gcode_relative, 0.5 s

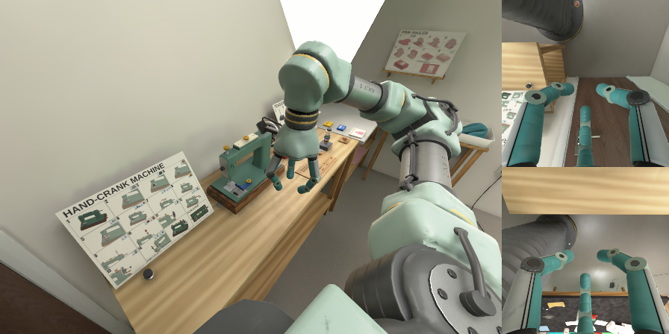R 304 -346 396, -1 0 -100, -32 -95 0, 42, tips 0 -29 147, 25 14 147, -25 14 147. L 303 346 399, -1 1 -100, -65 76 1, 39, tips 0 28 146, 24 -14 146, -24 -14 146. Base. Head -39 38. Camera 91 -54 714, 61 -49 -62, -63 -78 0

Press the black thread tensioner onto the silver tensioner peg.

T1 G91 G1 X45.7 Y73.4 Z-59.0 A0.0 B0.0 C5.8 S40.3
T2 G91 G1 X0.4 Y0.2 Z-0.2 A0.0 B0.0 C0.0 S39.4
